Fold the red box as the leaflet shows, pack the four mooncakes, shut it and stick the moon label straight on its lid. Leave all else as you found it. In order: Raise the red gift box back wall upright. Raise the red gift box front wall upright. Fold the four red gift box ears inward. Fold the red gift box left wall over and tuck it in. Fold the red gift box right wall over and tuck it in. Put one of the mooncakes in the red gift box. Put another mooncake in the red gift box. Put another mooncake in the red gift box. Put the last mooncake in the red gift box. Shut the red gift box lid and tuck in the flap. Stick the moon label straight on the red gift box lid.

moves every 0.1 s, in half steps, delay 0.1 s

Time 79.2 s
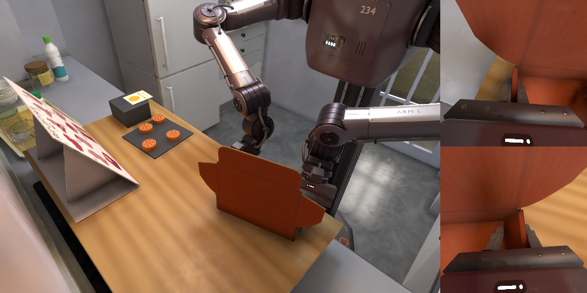C540 R503650369462580454413486548044e492560459 L546650345472581448412500547009e622563341

R494500503500500503490
R489502506501500504490
R489502508503500503460
R490500507501500501460
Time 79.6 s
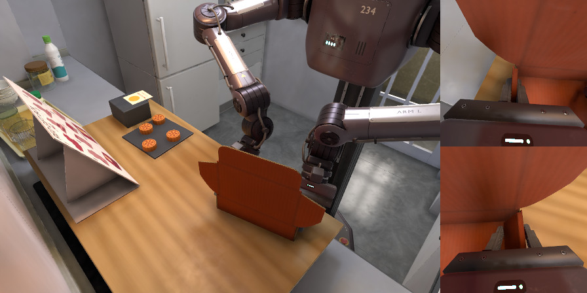C540 R502651370461580455413485547043e492560459 L546650345472581448412500548009e622563341

R492498506499500499463
R499500504497498500500
R501502501496498501500
R497506500497502506500
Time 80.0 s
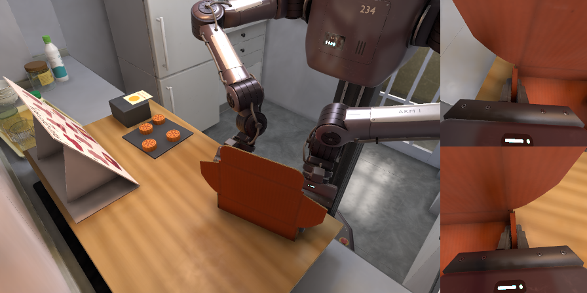C540 R501649371467582453412492547011e490559463 L547650345472581448412500548009e623563341

R496506501500504508500
R496506501500504508500
R494504503500504508500
R494504503499504507500
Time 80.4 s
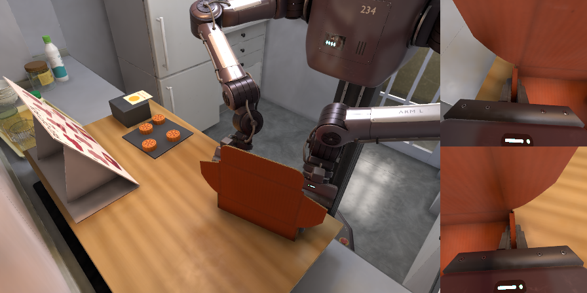C540 R501649371471582450412497547008e489559466 L547650345472581448412500548009e623563341

hold
R496502501
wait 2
R497500500501502510510
R499500499501502513504
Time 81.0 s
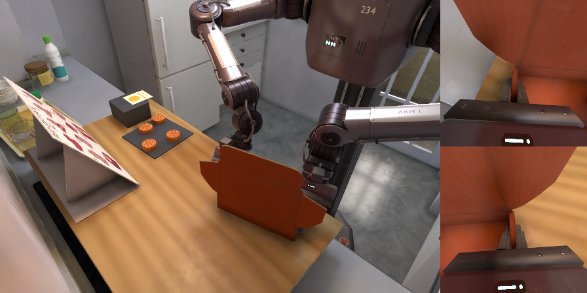C540 R501649371471582450412497547008e489559467 L547650345472581448412500548009e623563341

R497502500504504516500
R497504500506504517500
R500502500504502516500
R500504503503500511500
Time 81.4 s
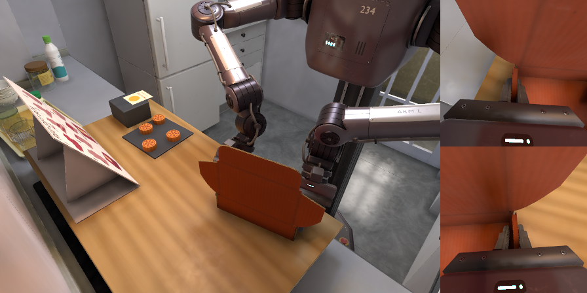C540 R500650370465581453413490548014e490559463 L547650345472581448412500548009e622563341

R504512504501500507500
R503522506
R504530507501500504497
R504534507
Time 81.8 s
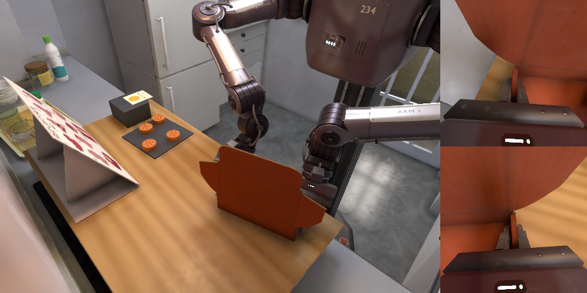C540 R500650371463580453413487548015e491559462 L547650345472581448412500548009e622563341

R504538507
R506540508
hold
hold
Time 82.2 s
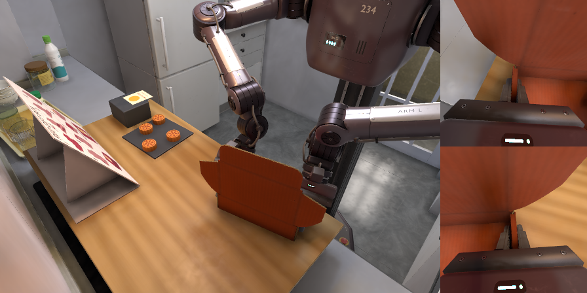C540 R500651371463581454413488548015e491560462 L547650345472581448412500548009e622563341

R504536507
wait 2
R504536507500500503500
hold
R504536507499500504500
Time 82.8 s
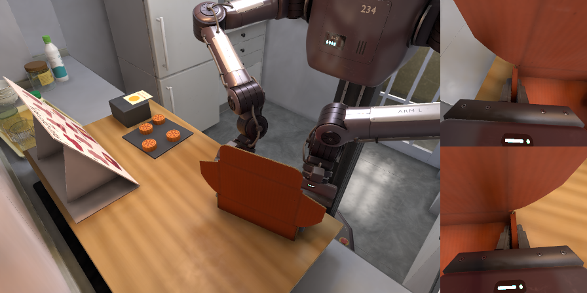C540 R500651371464581454413489548014e491560462 L547650345472581448412500548009e622563341

R504536507497500503500
R506538506
hold
R506538506496498504500
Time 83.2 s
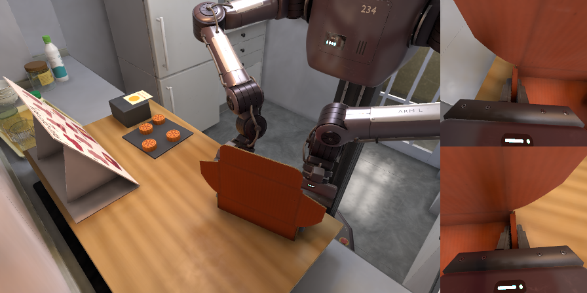C540 R500651371465582454413490548014e491560462 L547650345472581448412500548009e622563341

hold
hold
hold
R506536506496498507518
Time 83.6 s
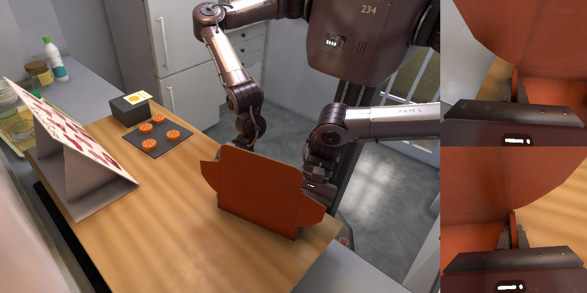C540 R500652371466582455413490548014e491560462 L547650345472581448412500548009e622563341

R506536506494498506500
hold
hold
R507536504494498506500
hold
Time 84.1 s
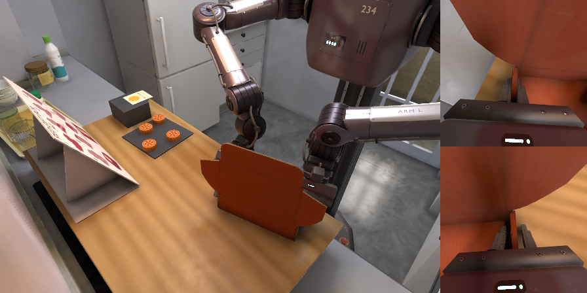C540 R500652371467584456413490548032e491560462 L547650345472581448412500548009e622563341

R507534501
hold
hold
R504530501486500511500
R503528500484500516500
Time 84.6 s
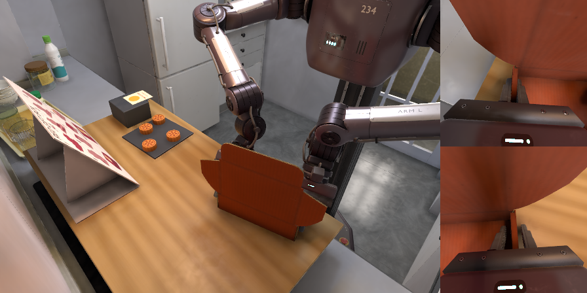C540 R500652371466583456413489548032e491560462 L547650345472581448412500548009e622563341

R503528500483500517500
R501530499483500517500
R503532500483500517500
R503534500484500516500
